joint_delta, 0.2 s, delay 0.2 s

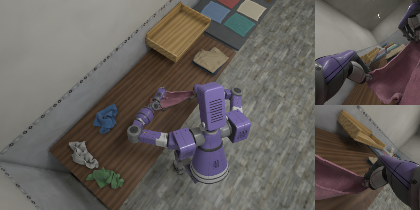R joints 91 39 -78 131 19 -111 94, 486 -124 153, 24 -10 -97, 90 -34 26, 0, tips 17 38 125, 22 51 126, 9 51 127, -13 47 122. L joints 105 65 -103 113 131 11 -53, 555 127 162, 48 -43 -77, -58 50 -64, 0, tips 16 -40 125, 22 -53 126, 2 -49 127, -12 -47 122. Torso joints 422. Base. Camera -143 447 1583, 38 -14 -91, -31 -95 2

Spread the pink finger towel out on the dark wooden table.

R502500501504498500497500t502534483i497480491m496487493r500500500 L476501555477466415522500t503467483i497520491m504511493r500499500 B500500500
